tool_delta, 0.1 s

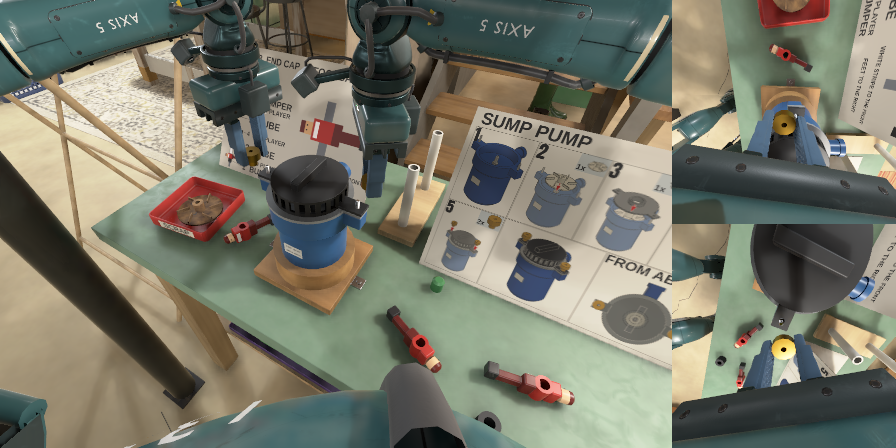R 50 284 361, 0 100 0, -8 0 100, 27. L -131 288 436, -1 100 -1, 67 1 75, 27. Base. Head 11 46. Camera 524, 0 72 70, 100 0 0

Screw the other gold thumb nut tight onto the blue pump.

R500500500500500500473 L478519494500500488474 B500500500
